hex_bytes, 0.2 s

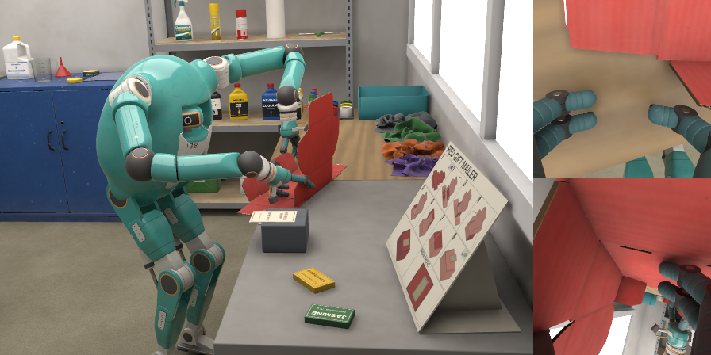R 66 625 1853, 57 53 62, -82 31 49, 74, tips 0 -46 146, 12 45 146, -12 45 147. L 63 646 2222, 4 99 -13, -45 -10 -89, 46, tips 0 32 129, 12 -31 131, -12 -31 131. Base. Camera 1463, -1 30 95, 100 4 0

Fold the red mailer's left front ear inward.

8008008008008008005E980080080080080080080080080099E8357D7800800800A21800800800800800800800800800800800800
